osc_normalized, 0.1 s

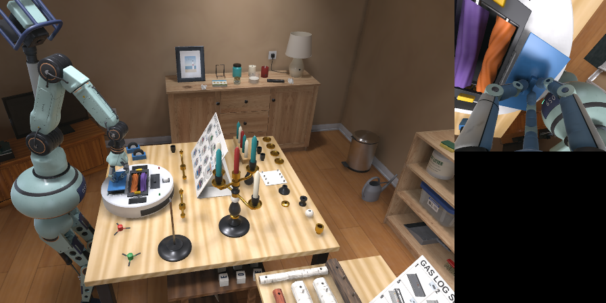R 301 -128 123, -16 0 -99, -99 1 16, 17, tips 0 -13 146, 15 11 149, -15 11 149. Base. Camera 560 -1471 1080, 17 83 -53, 98 -19 2

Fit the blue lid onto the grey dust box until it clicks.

[-0.010, 0.007, -0.016, 0.000, 0.000, 0.000, 0.97, 0.000, 0.000, 0.000, 0.000, 0.000, 0.000, 0.000, 0.000, 0.000, 0.000, 0.000, 0.000]
